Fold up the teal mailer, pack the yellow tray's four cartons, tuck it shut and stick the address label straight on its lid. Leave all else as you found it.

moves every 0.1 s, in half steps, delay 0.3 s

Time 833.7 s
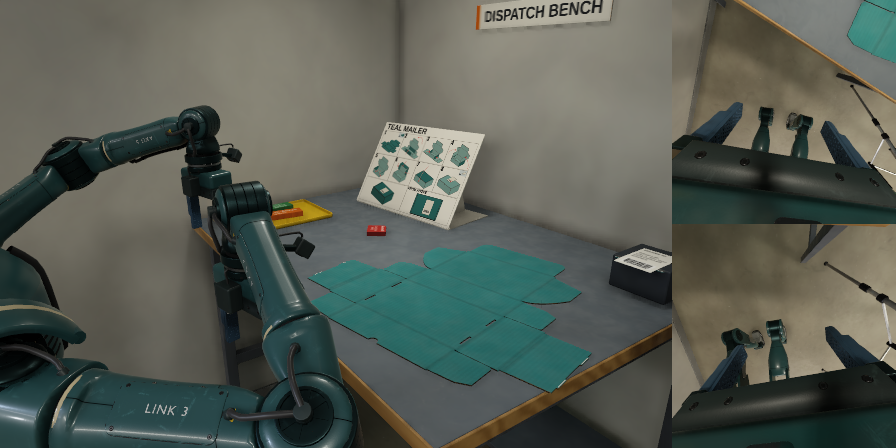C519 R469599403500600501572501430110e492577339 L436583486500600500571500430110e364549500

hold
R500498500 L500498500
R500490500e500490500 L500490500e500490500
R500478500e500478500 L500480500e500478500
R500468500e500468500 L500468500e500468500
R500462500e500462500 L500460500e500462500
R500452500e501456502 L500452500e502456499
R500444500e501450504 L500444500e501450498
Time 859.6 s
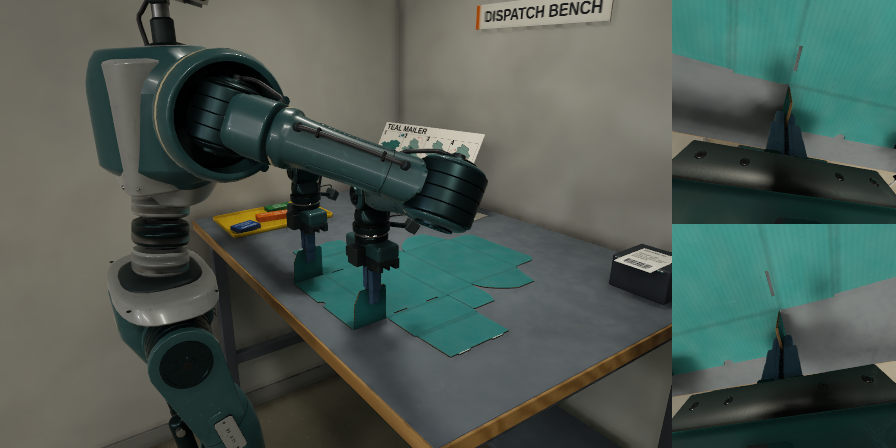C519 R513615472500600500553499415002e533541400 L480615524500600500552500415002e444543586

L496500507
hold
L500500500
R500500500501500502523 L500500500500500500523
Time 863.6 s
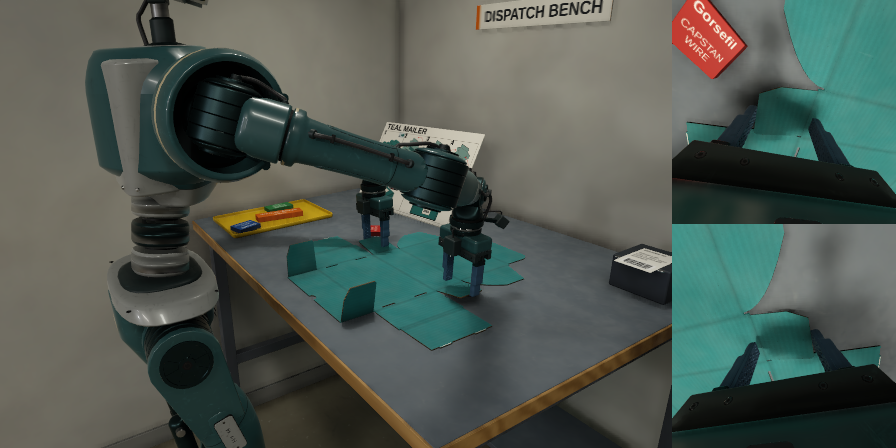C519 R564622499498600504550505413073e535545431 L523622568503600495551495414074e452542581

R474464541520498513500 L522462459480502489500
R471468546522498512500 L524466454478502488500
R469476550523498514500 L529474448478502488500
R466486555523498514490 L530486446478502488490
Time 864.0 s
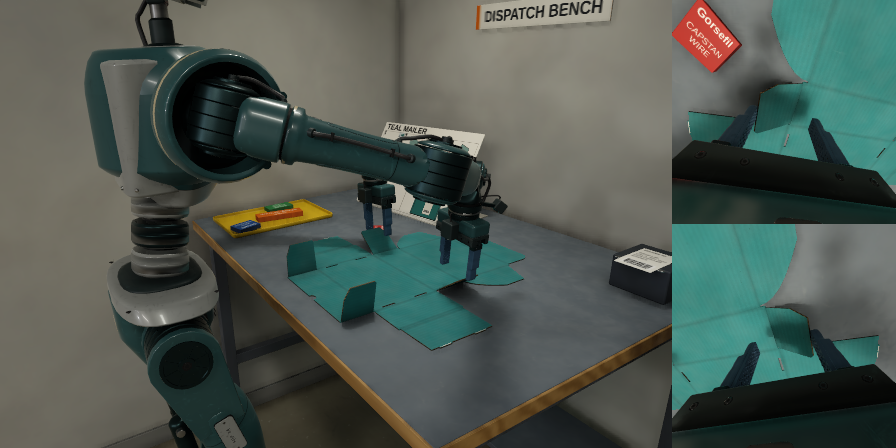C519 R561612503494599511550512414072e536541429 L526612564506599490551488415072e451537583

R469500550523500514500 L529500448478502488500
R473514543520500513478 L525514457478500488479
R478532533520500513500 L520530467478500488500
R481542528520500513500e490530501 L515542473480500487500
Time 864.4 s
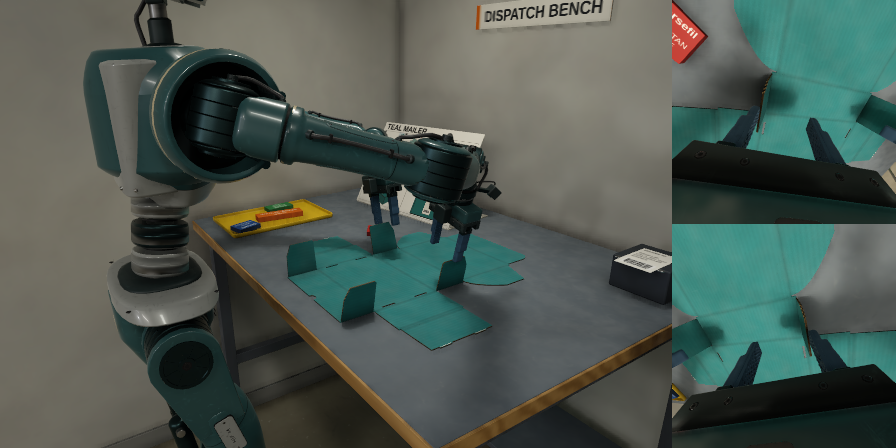C519 R556605512487596524548527417061e536542430 L531606554514596477548473417061e452538583

R484542525518500512500 L515540473480500489500
R484528525517500510500 L515528473483500490500
R485530521515500508500 L512528478487500491500
R488530518512500505500 L510532483490500493500
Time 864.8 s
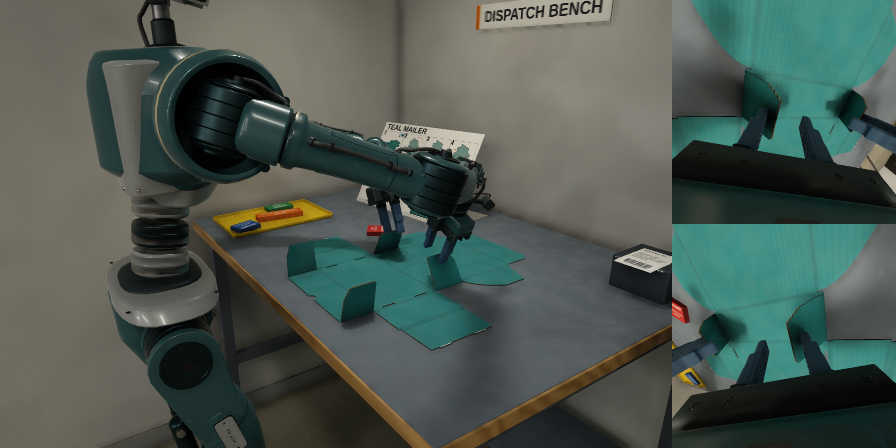C519 R552612519479591536545542421045e534547431 L535612548521591464546458422045e451545581

R494528514 L508530485
R494526510502500501500 L506526490
R497516505 L503516495
hold
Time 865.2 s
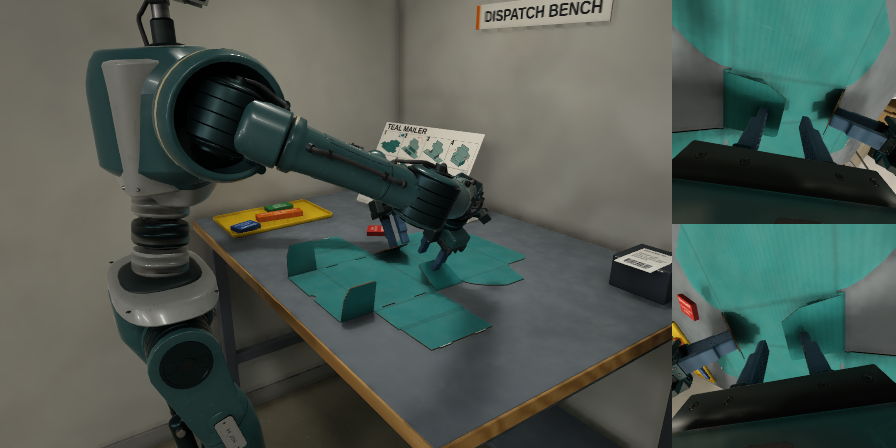C519 R550617522475587543544550425045e532551432 L537617544525587457544450425045e451549579

hold
hold
R491472490493500496500 L487472497507500504500e497472518
R481446478483500490500 L469446494515500510500
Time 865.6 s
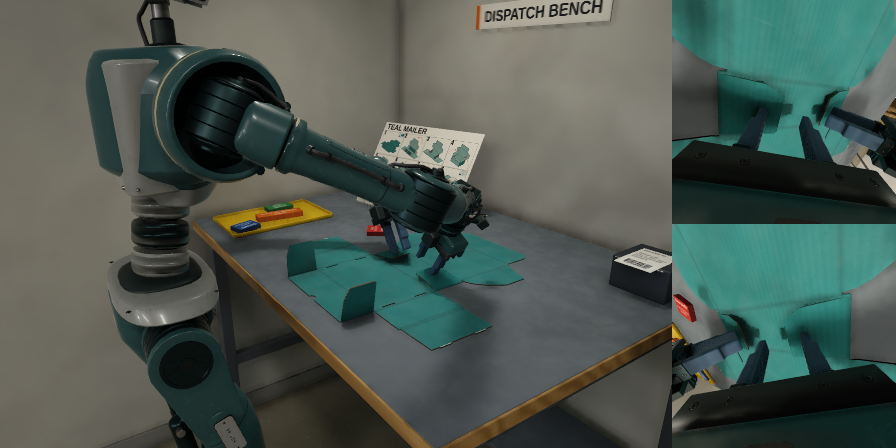C519 R549619523475587543543550425045e531553434 L538620543525587457544450425045e452551577

R472436458478500488500 L449436496522500512500
R466452439475500486525 L429452499525500514524
R466474418475500486500 L412474510523500514500
R469494405478498488500e509472435 L402494520521500515500
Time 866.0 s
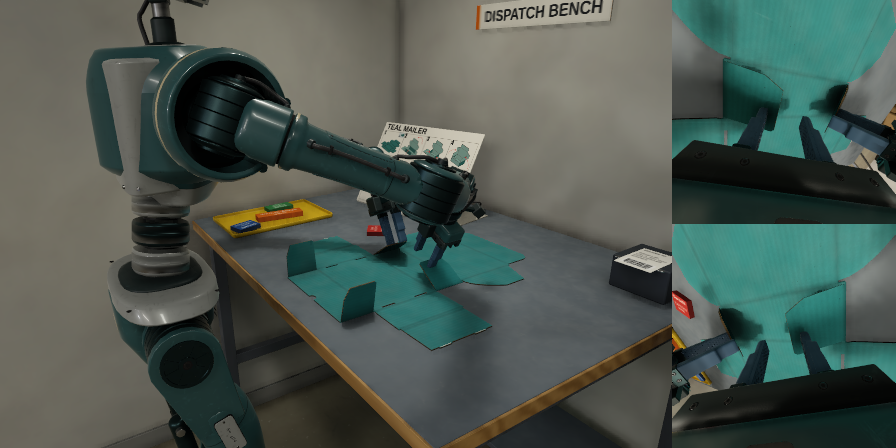C519 R547612520479591537546542422045e533549431 L534613543522590463546457422045e451546580

R483508397481498491500e503478429 L402510536518500514500
R502516396484500494500e496484428 L411514552515500510500e441482535
R521522396488500495500 L419522567510500507500e435486533
R531526398491500496500 L426524577508500506500e431492528
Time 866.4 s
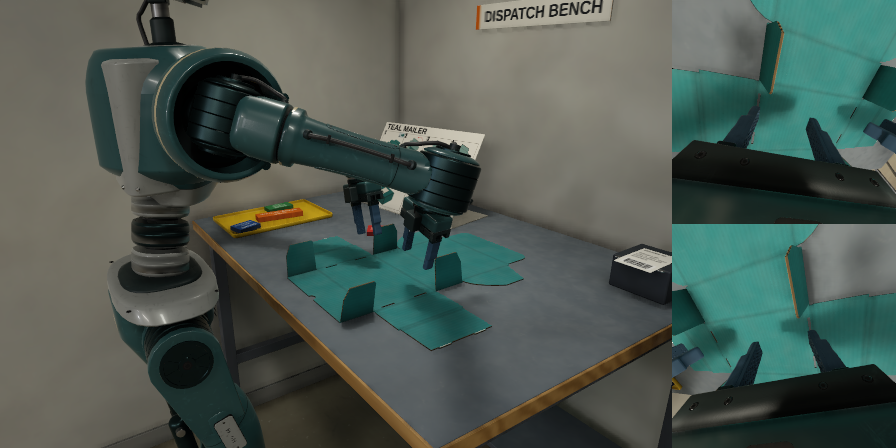C519 R540608503488597521549524416069e536542419 L515608545513597479549475416069e443538588

R536526398491500496500 L429526580508502506500e432494523
R536526398491500496500 L430526582508500506500e435490520
R535528403493500496500 L432528577507500504500
R533530412495500495500 L439530571505500505500
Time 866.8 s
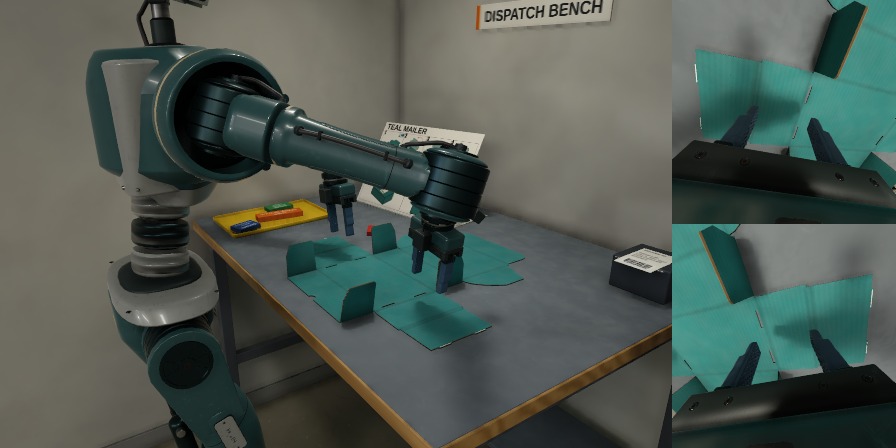C519 R546613479493599513550515414070e534539401 L497613562508599488550485415069e426535596

R523538435495500497500 L454538550505500505500
R514546461496500499500 L474546532
R506544486 L491546513
R501536498 L497536505
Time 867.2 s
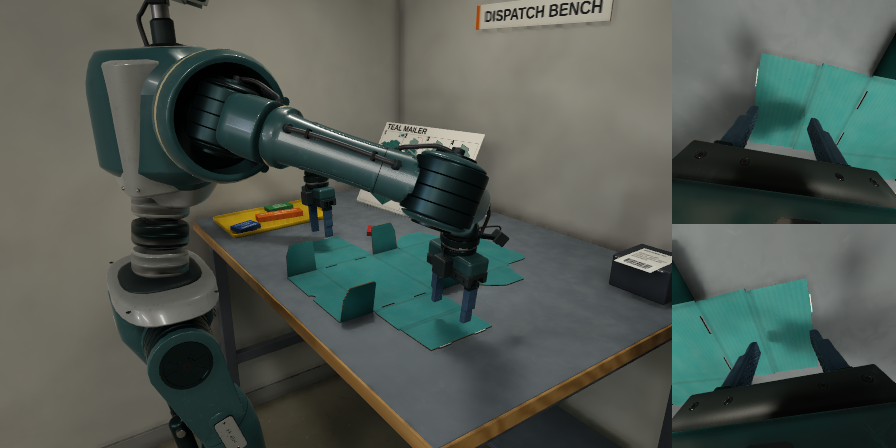C519 R552619461495600508550510414070e530538390 L485620576505600492550491414069e415535599

R500520500 L500520500
L500506500
hold
hold
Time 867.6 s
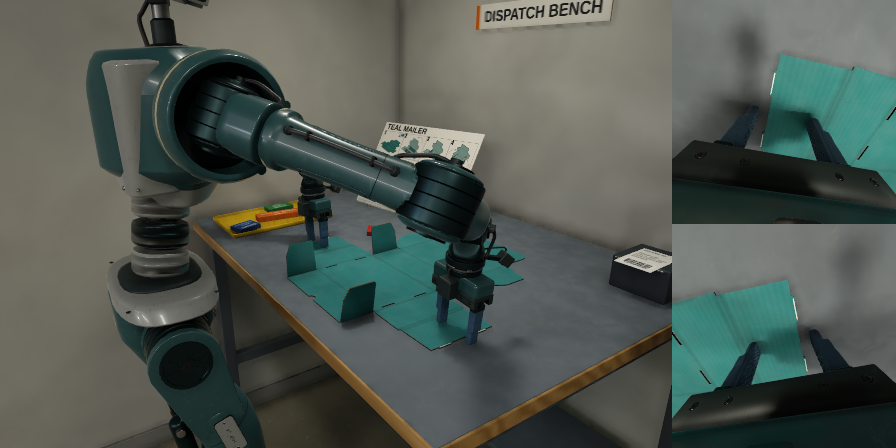C519 R553626459496600508550509414070e529541391 L483626578504600493550491414069e416537598

R493506510 L506506490
R485506521 L511504480498502501500
R482504530 L515504473
R482504530 L517504472
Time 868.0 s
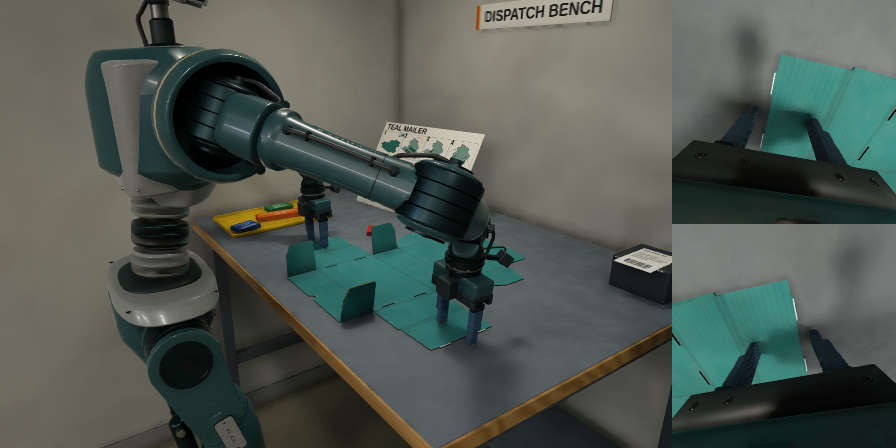C519 R553626459496600507550508414071e529541392 L484627578504600494551492414070e416537598

R486502523 L514502475
R487500520505500503500 L512498478
R487492520 L512492478
R488484518e502492501 L510484478495502495507
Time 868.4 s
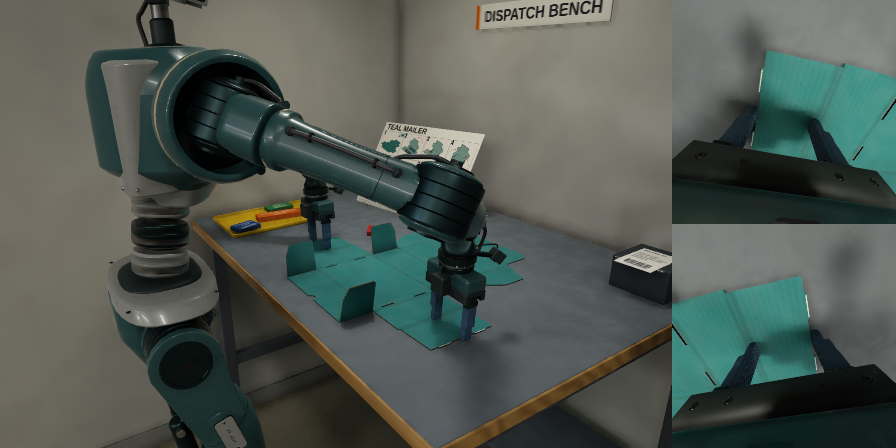C519 R551626463497600505550506413072e530542394 L485627575503600495550494414072e418538597

R487476520507498502506e504486501 L512474478
R486472523 L514470477
R484468525 L516468475
R483464530508500506500 L517464472
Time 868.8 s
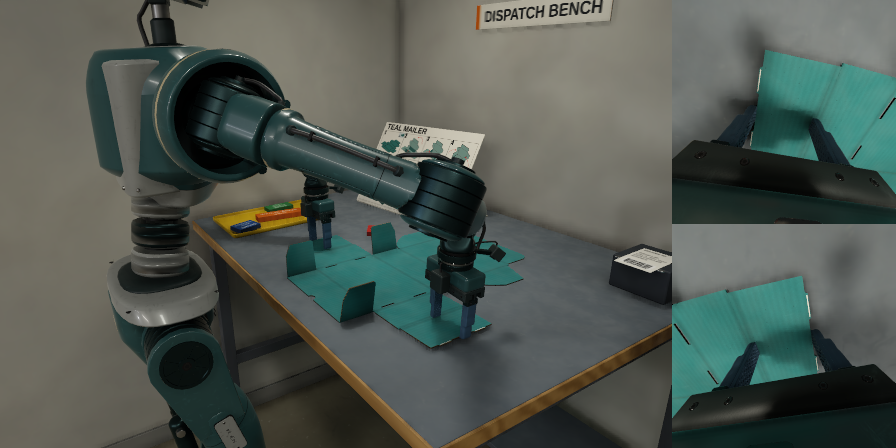C519 R551624463497600505550505413074e531540394 L485624574502600495550495414074e419537597

R481460535510500507500 L520460467490502493500e505482503
R478460539512500507500 L523458462487502491500e501482504
R475462544515498508500 L527460455485502490500
R470468550517498510500 L530466450483502490500
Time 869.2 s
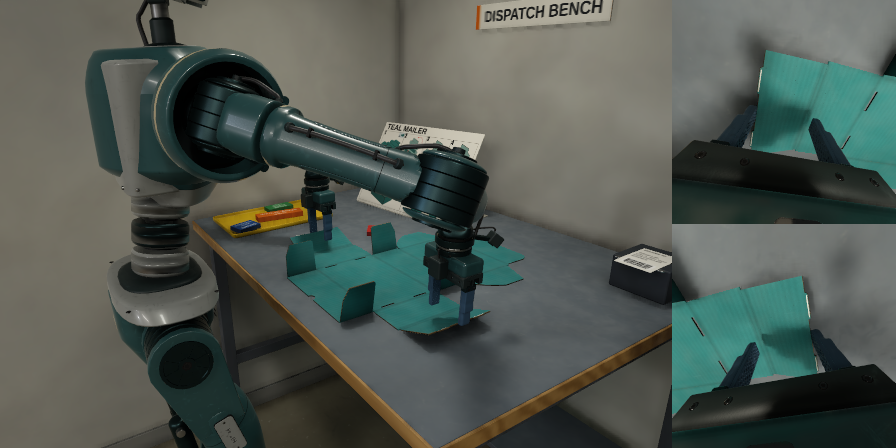C519 R550618464497600505549505413074e531538393 L486618573502600496550495414074e418535598

R472474549515500510500 L528474453485500492500
R472474547514500506488 L528474453488500493487
R475484544512500507500 L525484456488500493500
R476498540510500507476 L524498460488500493479
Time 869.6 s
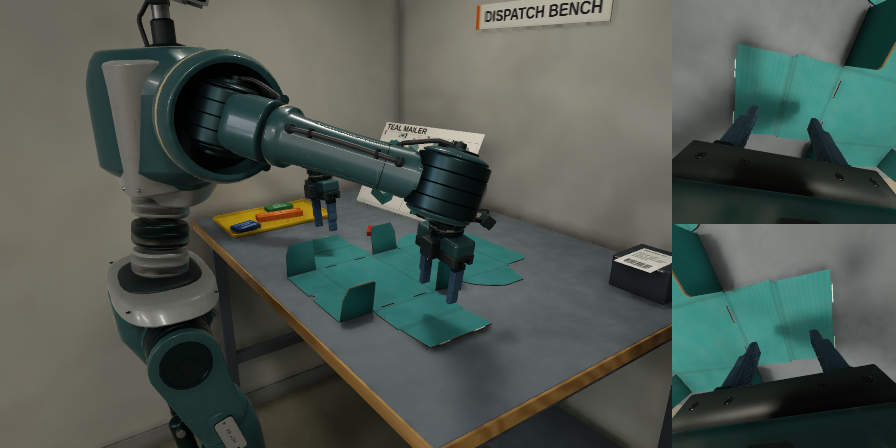C519 R544609473492599514549516414070e532537395 L491610564508599486549484414070e420533598

R483514534510500506500 L520514467490500493500
R482524532512500505500 L518526470490500493500
R485530527510500506500 L515530473490500494500
R484532525510500506500 L515530473490500494500
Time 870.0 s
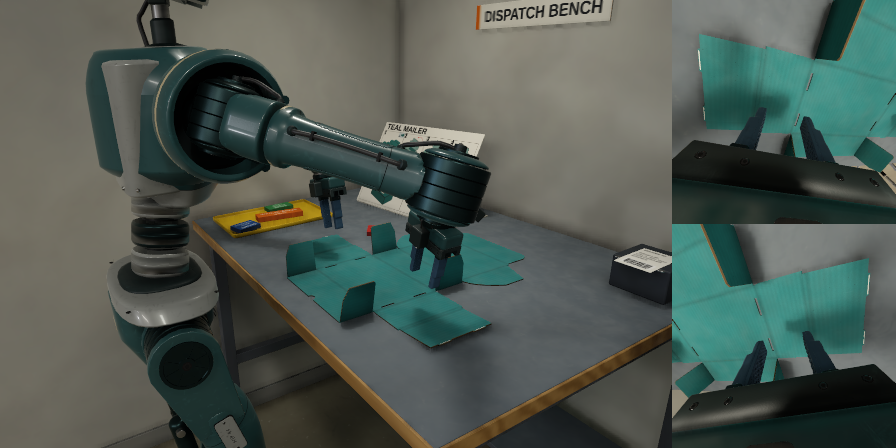C519 R540608482487597521548525416045e533539398 L496609555513597478548475416045e423535597

R488530522507500504500 L514530477493500496500
R491524513507500502500e498510507 L509526487495500497500
R506506490e497496490 L494506508497500497500
R519488465502500501500e494486471 L478486533
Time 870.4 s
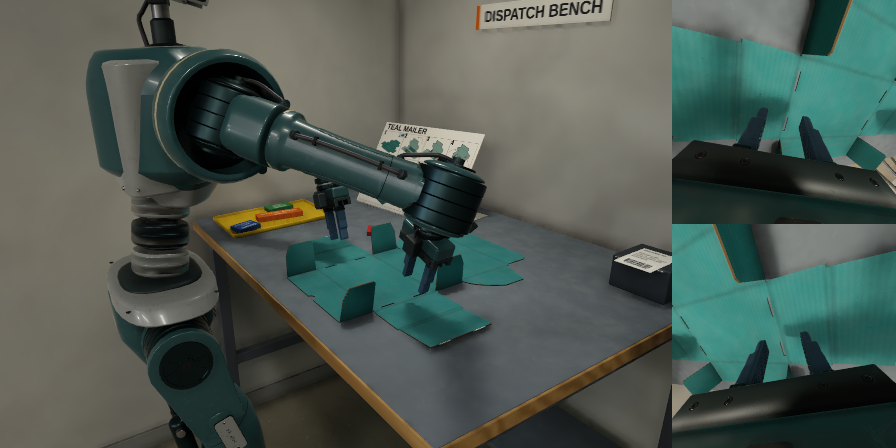C519 R537614487484595527547532418045e532543400 L499614551516595472547468418045e425538596

R528474453e492478458 L470474550
R531478448500500500500 L469478552
R528504453496500499500 L474504547503500503500
R524530460493500496500 L478532539505500505500
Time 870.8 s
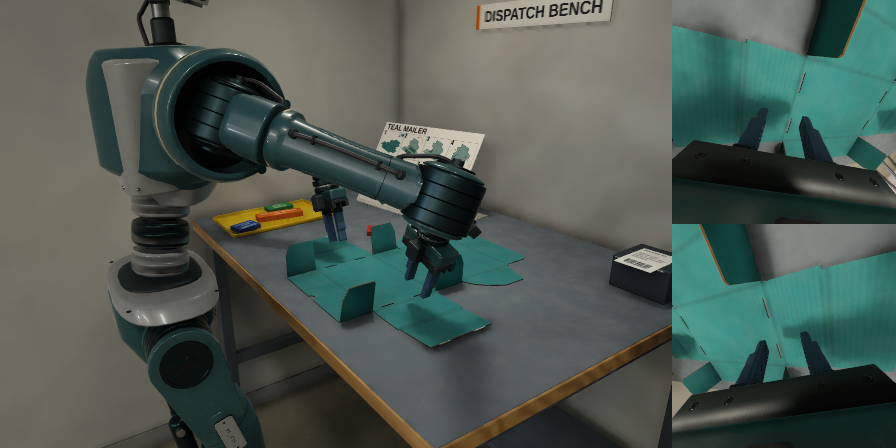C519 R539613482483594530547534419045e531541395 L496614555518594471547466419045e420538597

R519548464490500494500 L479548535508500506500
R517546466493500496500 L480546533508500506500e499506498
R512528478495500497500 L488528522e502500499
R504510493
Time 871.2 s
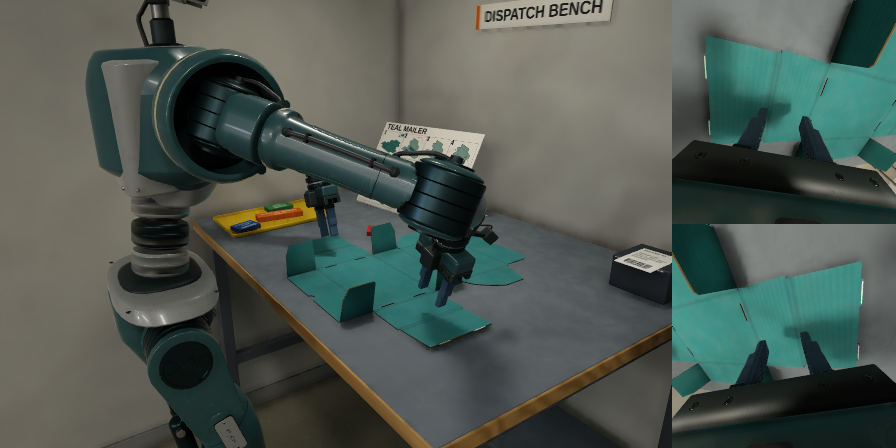C519 R545618473485595526548530417045e529541391 L491618564515595473548470418045e415538598

L500502500502500499500
R498500501500500500460 L500500500502500499460
R500500500500500500460 L500500500500500500460
R500500500500500500460 L500498500500500500460
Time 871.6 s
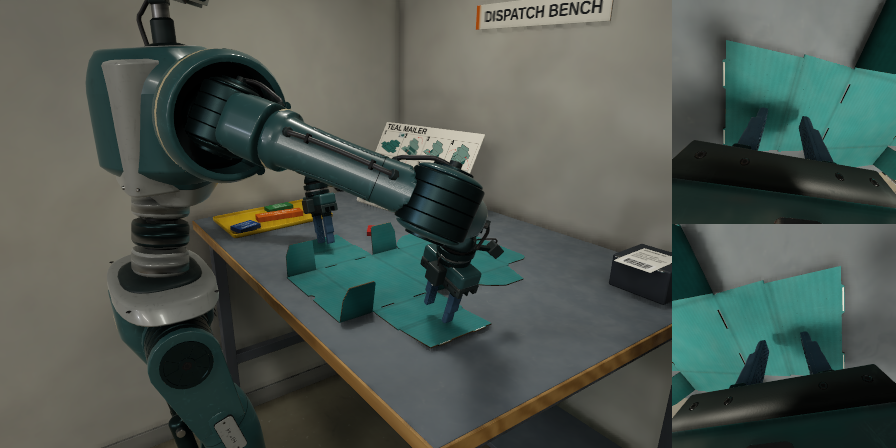C519 R546621470486596524548528417045e529542391 L490622567514596476548472417045e415538598

L500500500500500500465
hold
hold
hold
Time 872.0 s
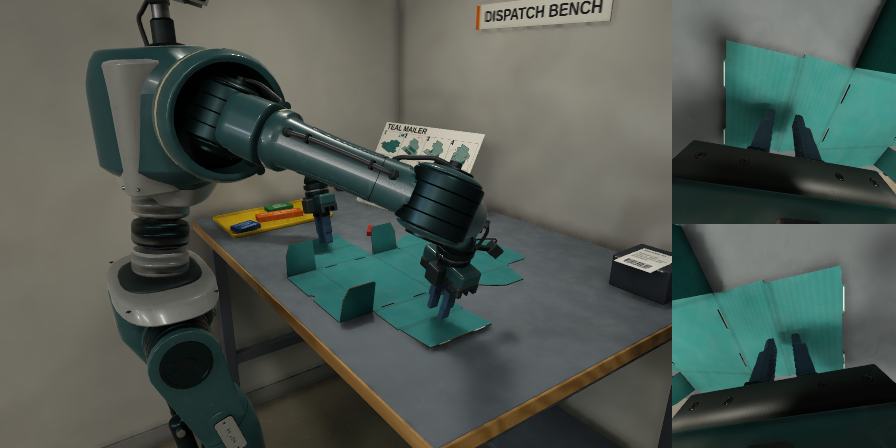C519 R546621470486596524548528417018e529542391 L490622567514596476548473417021e415538598

hold
hold
hold
R506496492495500497540 L496494507505500503540
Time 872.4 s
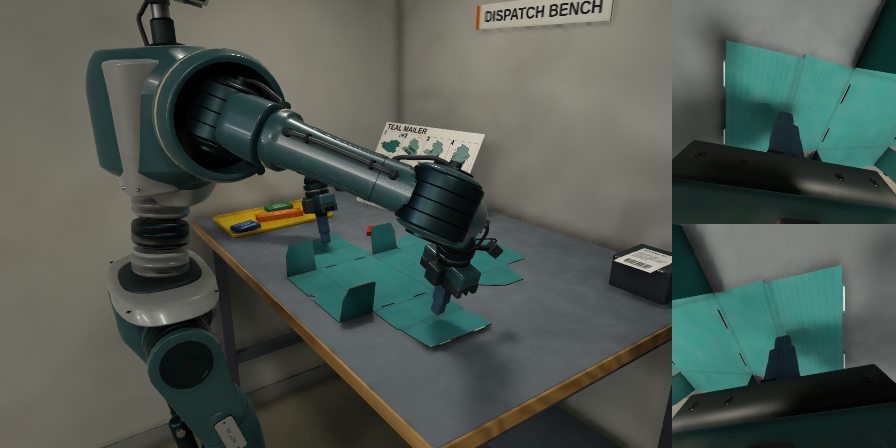C519 R546621470486596524548528417000e529542391 L490622567514596476548472417000e415538598

R512490482488500493540 L490490517512500507540
R516486475483500490540 L487486527517500510540
R517484472483500490540 L483486530517500510540
R517488470485500490540 L482488530515500510540
R516494468487500491540 L482494530513500509540
R517504470491500496537 L483504528507500504536
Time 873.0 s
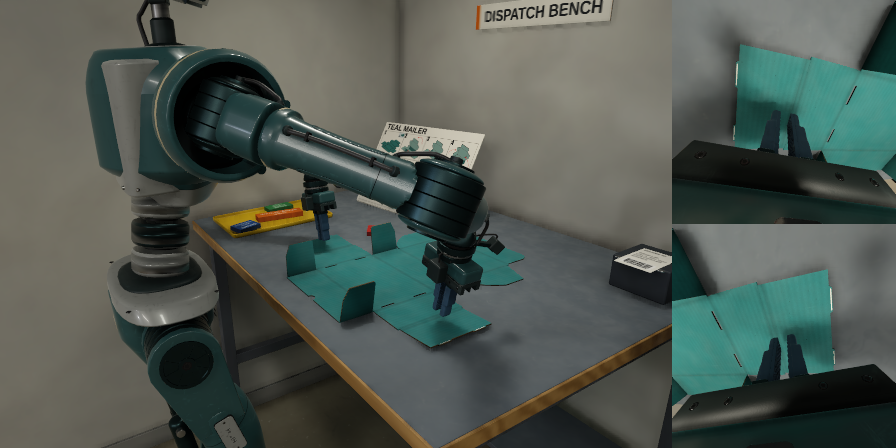C519 R548620467490598517549520415015e530540391 L488620570510598483549480415016e416536598

R514514475 L486512525
R508520485 L490520515
R504522493 L496522507501500502500
R501522498 L499524502
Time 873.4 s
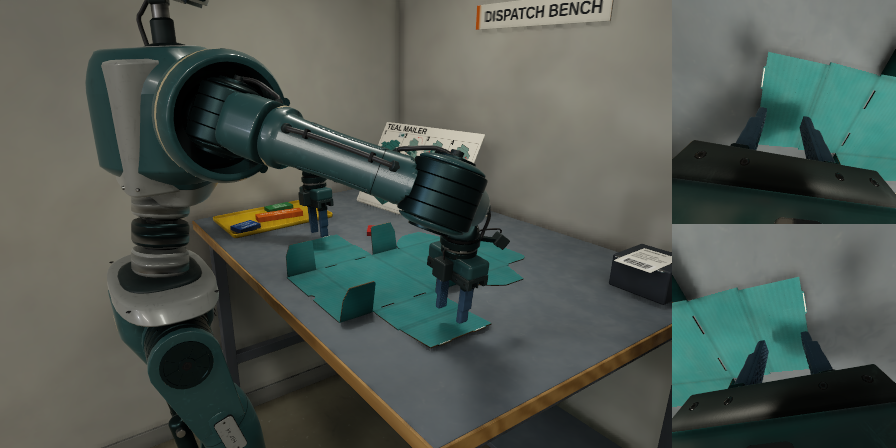C519 R552619461495600508550509414056e529539390 L484619577505600492550491414057e414535599

R499522498 L500522500
R500520500 L500520500
R500518500 L500516500
R500514500 L500514500
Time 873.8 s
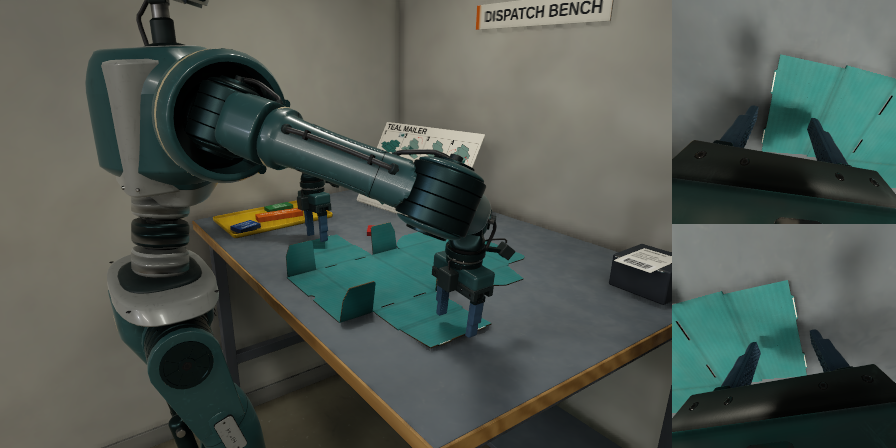C519 R553623459495600507550509414070e529540390 L483624578504600492550491414070e415537598

R500510500 L500510500
hold
hold
R493506512 L507506488
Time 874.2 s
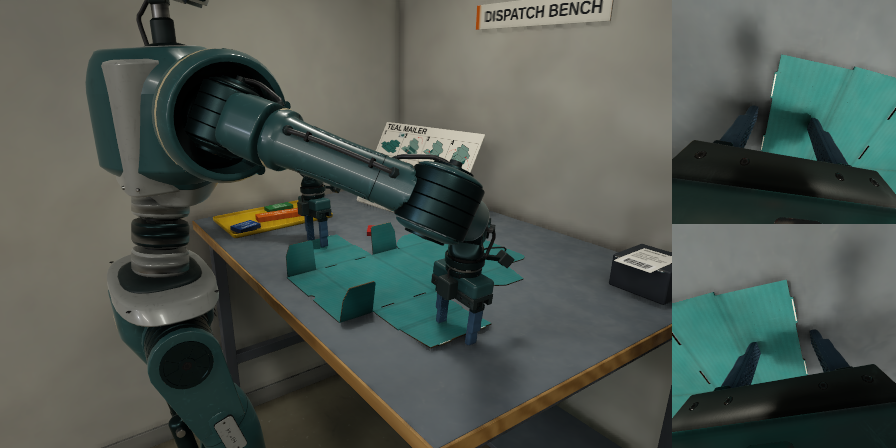C519 R553626459496600507550509414070e529541391 L483627578504600493550492414070e415538598

R488504522e506500513 L512504478e516500498
R485504527502500501500 L515504473
R486502525 L514502477
R488500518 L511500480
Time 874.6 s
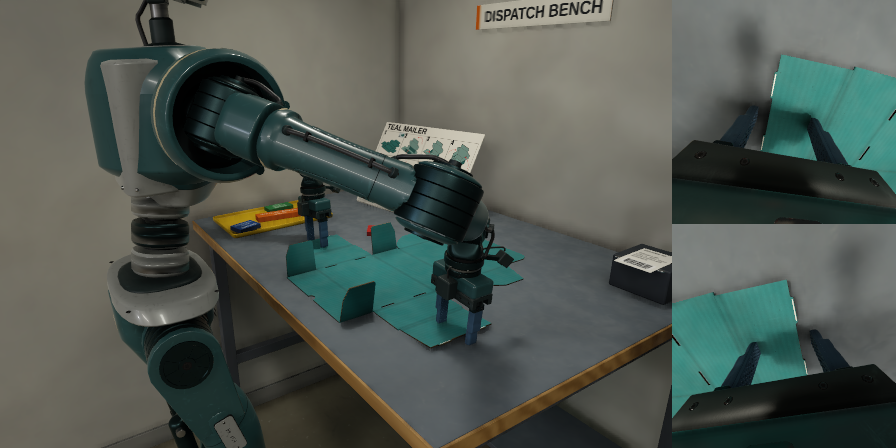C519 R552626460496600506549507413072e530541392 L484627578503600494550493414072e417538598

R492496515 L508496485
R492490515 L508490483
R490484517 L510484483
R489480520 L511480480
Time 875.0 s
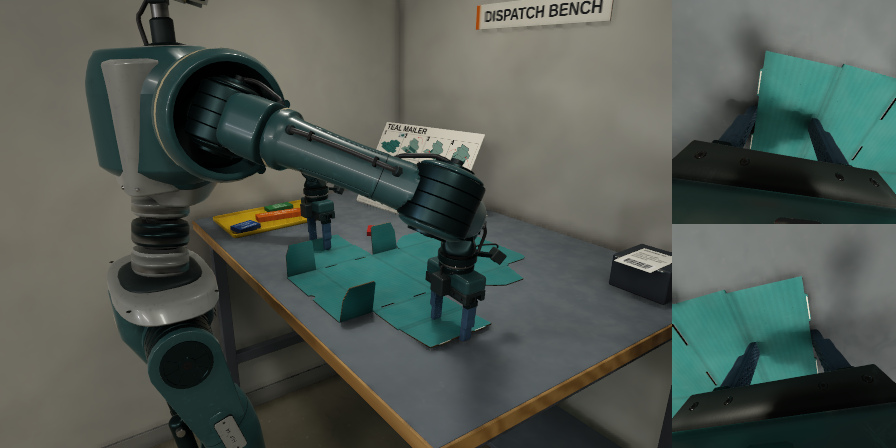C519 R551626463497600506549507413072e530542394 L485627575503600494550493414073e419538597

R487480520 L511480480495502497507
R489486520505498503506 L511486480495502495500
hold
hold
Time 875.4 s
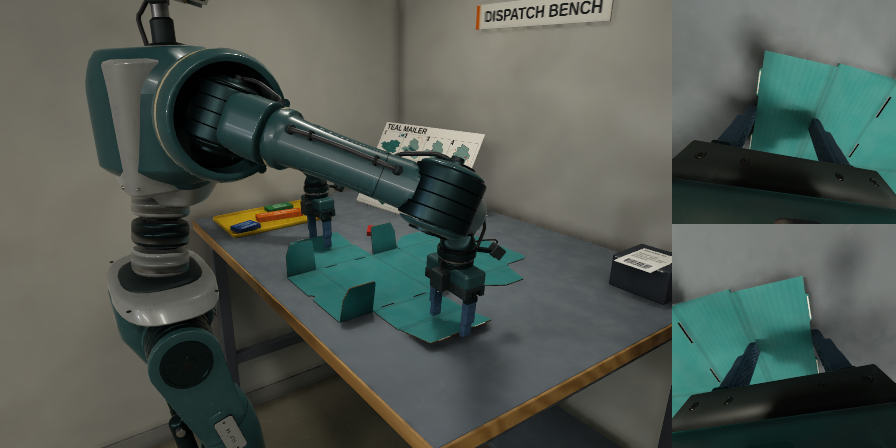C519 R550623463497600505549506413074e531540394 L486624574502600495550494414074e419537598

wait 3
R491492513 L507492488
R493482512 L507482488
R490474515507500504500 L508474485
R487472520507500504500 L511470480495500495500
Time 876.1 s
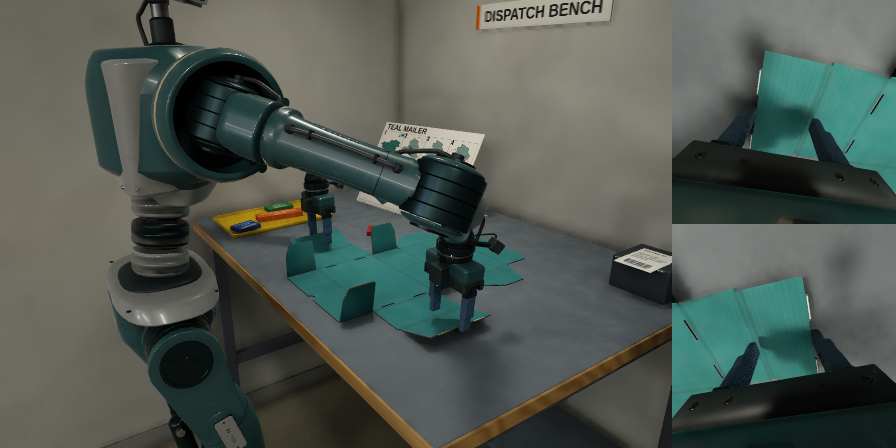C519 R550622463497600505550505413073e531540393 L486622574503600495550494414074e418536598

R484468525507500504500 L516468475493500496500
R482468532510500506500 L518466470490500494500
R479470537510500506500 L521468463490502494500
R478470539510500506500 L522470461490502494500
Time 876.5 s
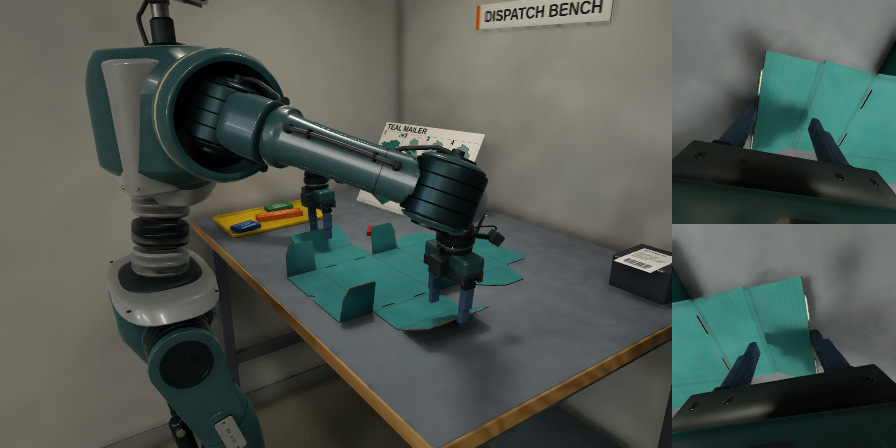C519 R550617465496600507549508413072e531539393 L486618573504600493550492414072e417535598

R473472545510500506514 L527472455488500493500
R472476549512500507487e509496516 L528476453488500493490e520494496
R472486547512500507500 L527486455490500493500
R477498542512500507469 L523498458490500494479
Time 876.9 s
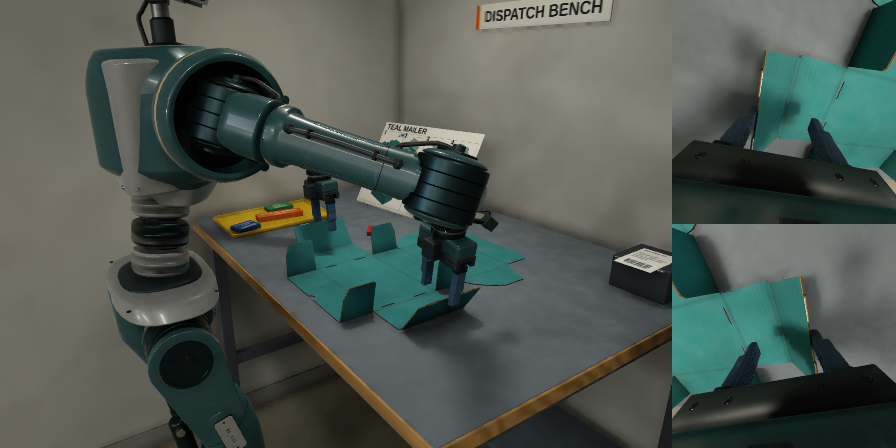C519 R546610471493599512549514414070e531537394 L490611566507599488549486414071e419534598

R479516535512500507500 L521514463488500493500
R482526532512500507500 L518526468488500493500
R483532530510500506500 L515532473490500494500
R485532527510500506500 L516532475490500494500
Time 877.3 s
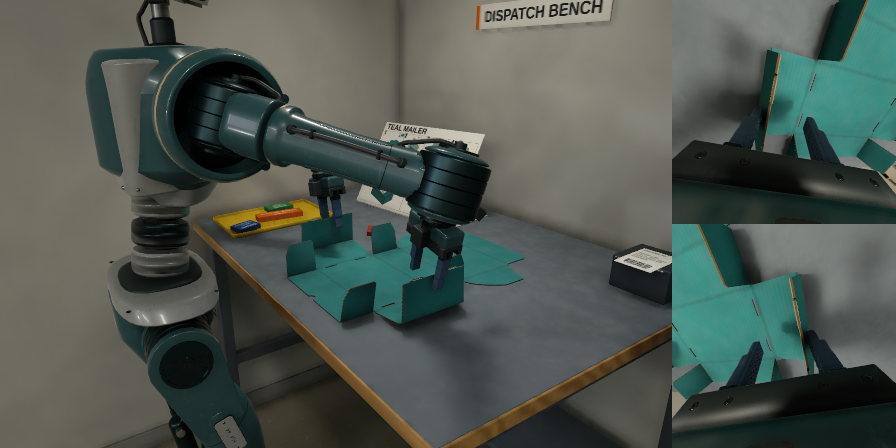C519 R540608481488597521548524416053e533539397 L496608556512597480548476416048e423535597

R488530522507500504500 L514530477493500496500
R492524515507500504500 L508526485495500495500
R504506493 L494506508
R517488466 L480488533498500499500
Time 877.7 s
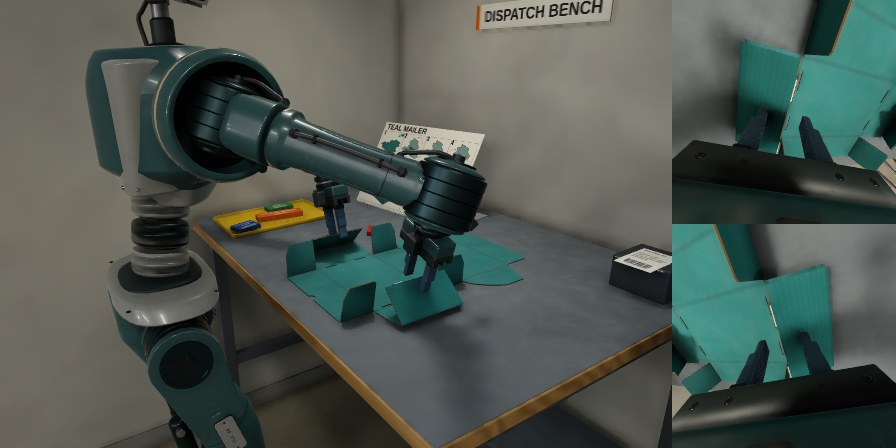C519 R537613486485595527547531417045e532542400 L499613551515595473547469418045e425538596

R530476450 L472476549
R530480446 L469480552
R528504453496500499500 L472504547503500503500
R524532460493500496500 L476532540507500504500
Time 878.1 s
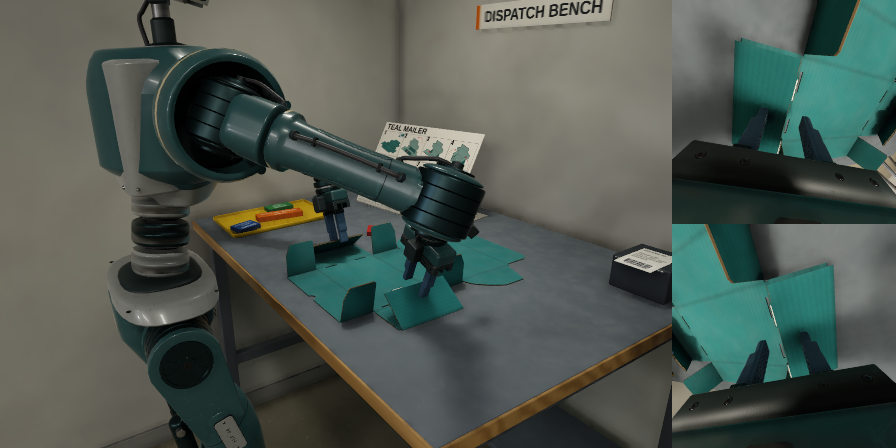C519 R538614483483594530547534419045e531542395 L497614554517594470547466418045e420538597

R521548463491500496500 L479548537508500506500e496506499
R520546467493500496500 L483546534508500506500e502502499
R511528480495500497500 L490528522e502502499
hold
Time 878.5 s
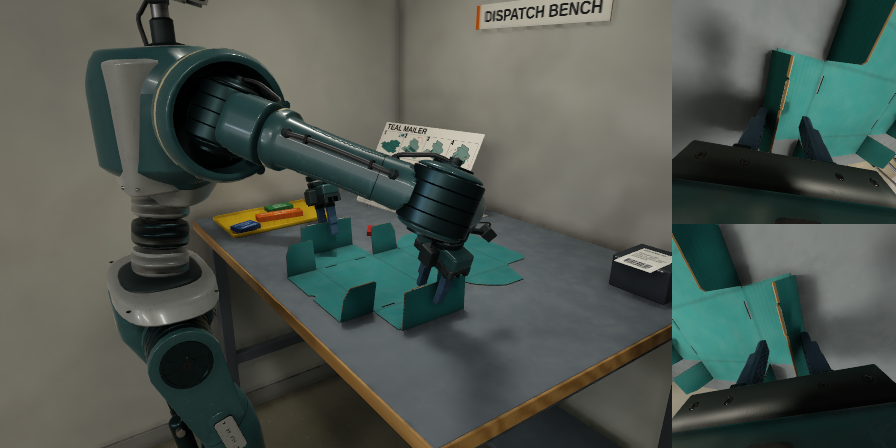C519 R543615475484595527547532418045e529541392 L492615562516595473547468418045e415538598

R499500498
R500500500500500500460 L500500500500500500460
R500500500500500500460 L500500500500500500460
R500500500500500500460 L500500500500500500460
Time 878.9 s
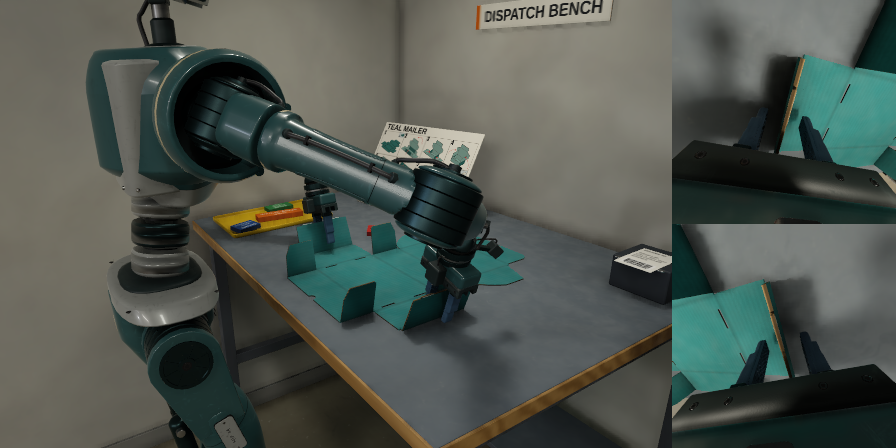C519 R546621471486596524548528417045e529543391 L490622567514596476548472417045e415538598

R500500500500500500467
hold
hold
hold
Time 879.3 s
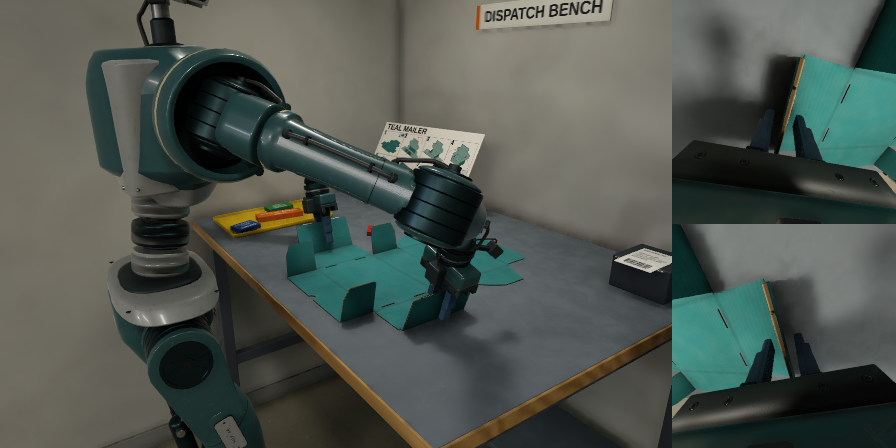C519 R546621470486596524548528417020e529542391 L490622567514596476548472417018e415538598

hold
hold
hold
R500490500493500496500 L499490498507500504500
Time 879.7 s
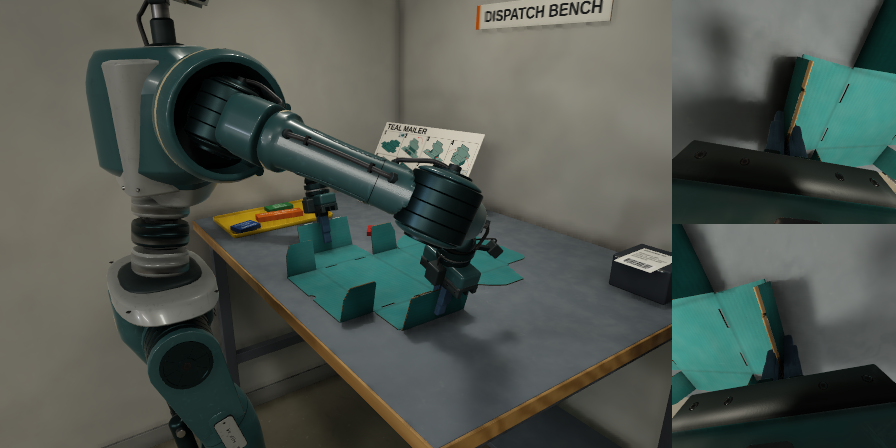C519 R546621471486596524548528417003e529543391 L490622567514596475548472417003e415538598

R497478505485500492500e513484515 L503478495515500508500
R494468510480500489500e517480524 L506468492520500511500
R494462514478500488500 L507462488522500512500
R490456522475500486500 L511456480525500514500
R485452527475500484500 L517454472527502515500
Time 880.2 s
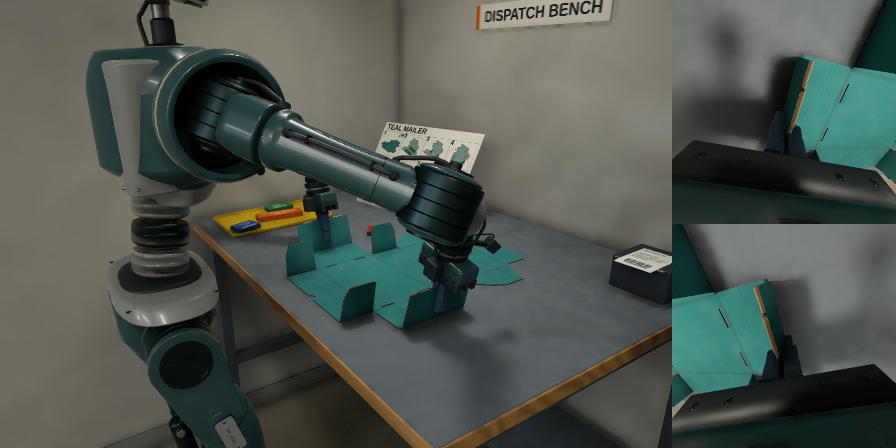C519 R546618471490598517549520415003e531540394 L490619566510598482549480415002e419536598

R477452538473500485500 L523454462527502515500
R475456543470500483500 L523456458528502517500
R473462545470500483500 L525462456528502517500
R474470547473500485500 L526470453528500517500
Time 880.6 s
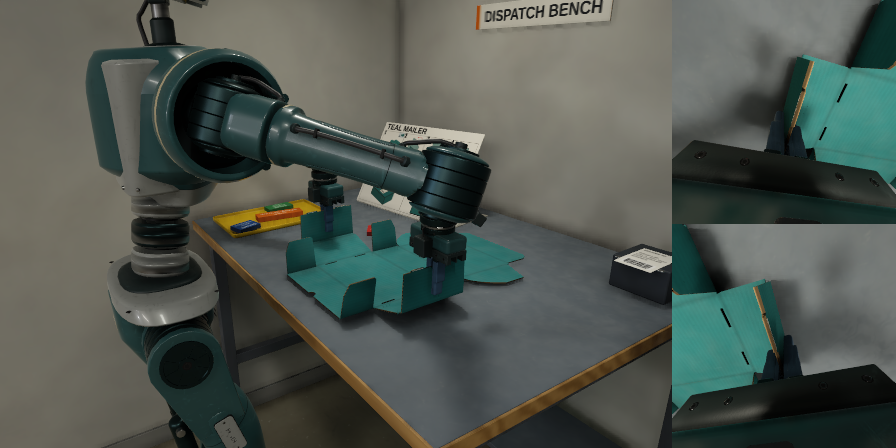C519 R544609474502600498550497413003e535537405 L492610563499600503550503414002e432533595

R476476546475500486500 L526478453525500516500
R477484542478500488500e500492587 L523484458522502512500e573490450
R485492527488500493500 L515494473512502507500
hold
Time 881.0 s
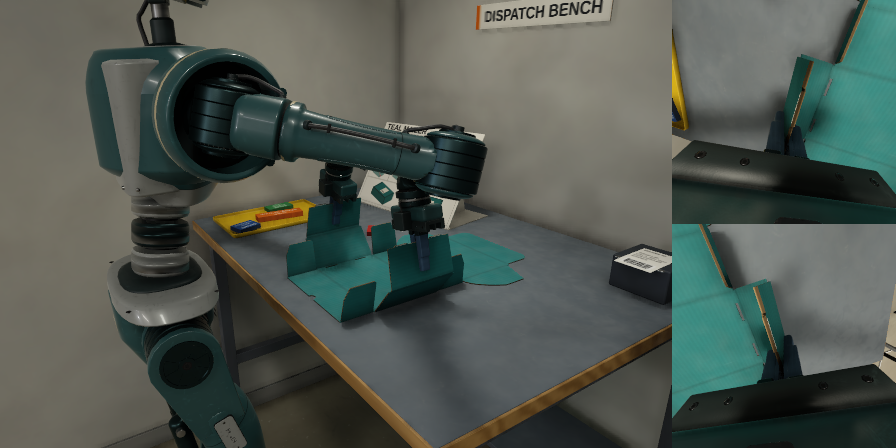C519 R540603482513597478548475416003e538536420 L496603556487597522549525416002e446531589

hold
R497502503 L501502496
R498504501502500501532 L499504498495502497533
R506508486512500507500 L491508513485502492500
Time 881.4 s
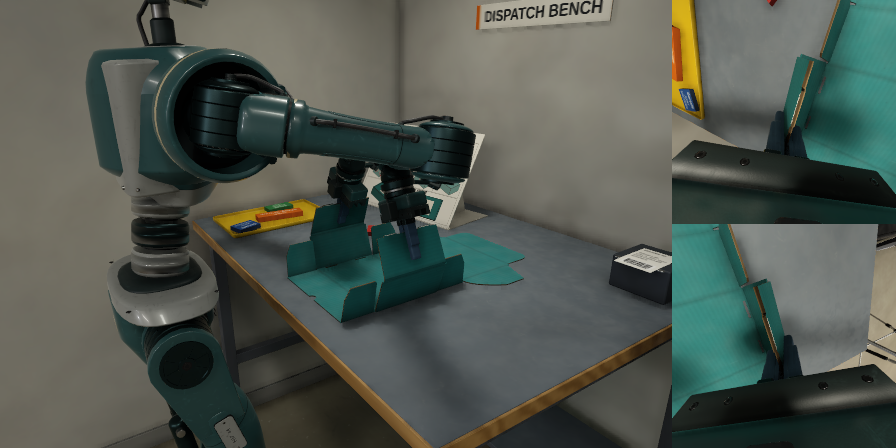C519 R537600487519593468546463420003e538535432 L499601550481592533546538420002e456529581

R516512468522500512500 L482512530477500486500
R524510460527502515500 L476510540475500484500
R520504461525500516523 L477502538475500484500
R507482467525500514500 L484466525478500488500
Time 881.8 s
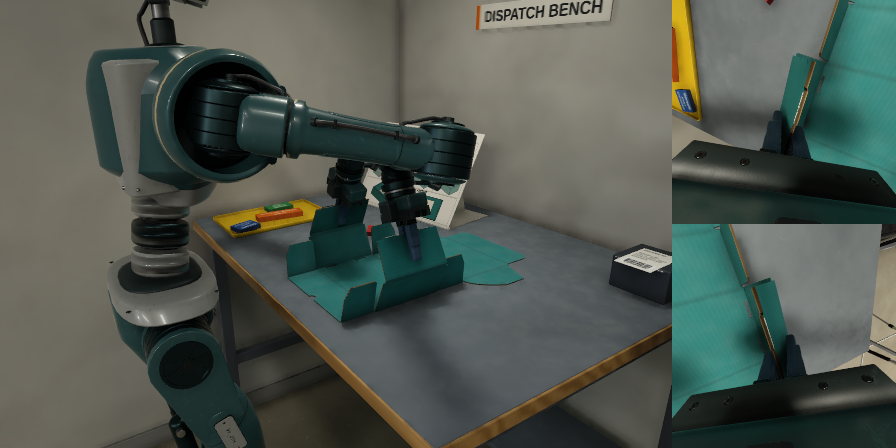C519 R538601485516595473548468418017e538535424 L498602552484595527547531418017e449530586

R487460475522500512500 L493428510483500492540
R452466484517500508500 L505424488488502493540e482464511
R423488491509500504500 L516448468490500494540
R405504494506500500500 L529484442493500496540
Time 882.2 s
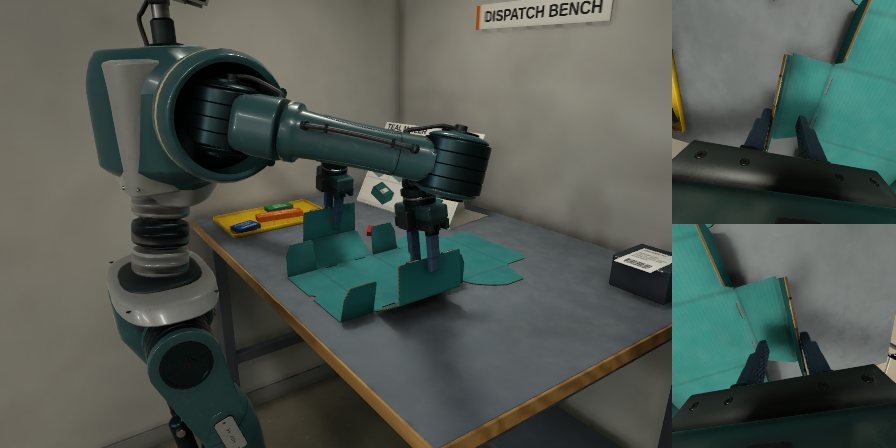C519 R540600478506599491550489414045e536534406 L494598559494599511550512414037e435527594

R402506492 L540510422495500497540
R400506493504500501500e500512506 L545526408496500499540
R403510494506500500500 L547528408495500497533
R415520495506500500500 L543532411495500497500
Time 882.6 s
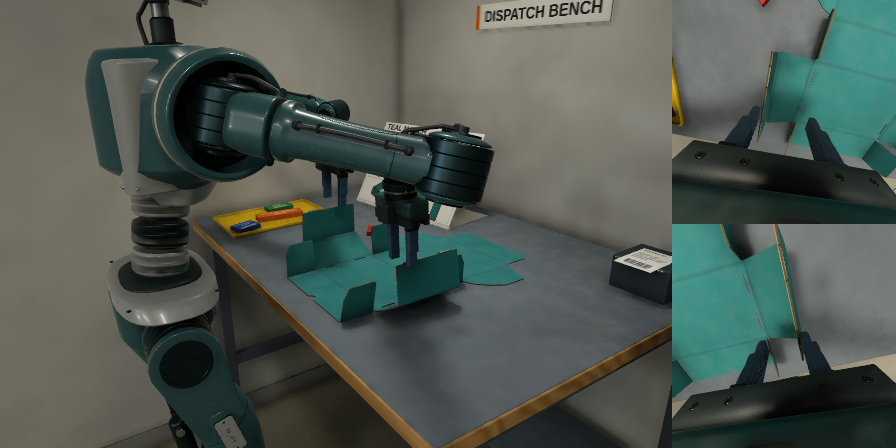C519 R527597476504600498550496413045e535534403 L497589553498600505550505413068e438524594

R432534494 L542538420495500497500e559522450
R460552497 L531558439
R485564500502500499500 L519576464
R499564502 L508592483499500498500
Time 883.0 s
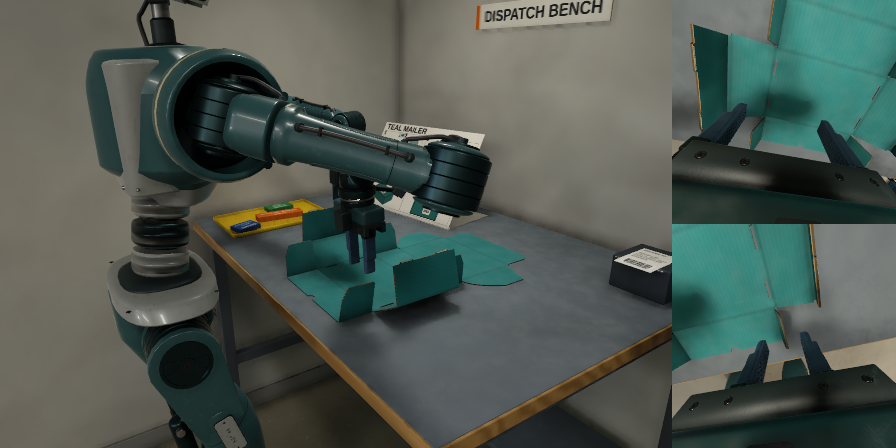C519 R506600474505600502550499413045e535540406 L508596532499600501550502413109e455531581

R502550501 L503598495
R502528499 L500594500
R500510500 L498582501e499538484
L498564501e501526487
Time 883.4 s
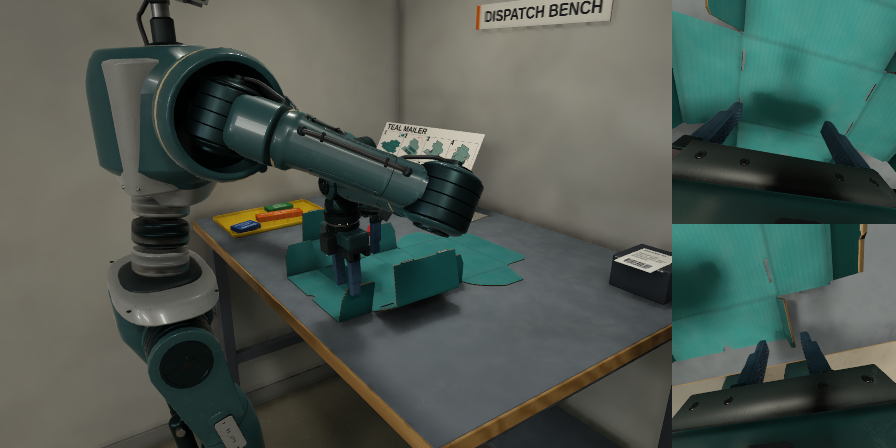C519 R502612474505600503550500413045e533546406 L511612525499600500550501413110e459541575

L500548500
L500526500
hold
hold
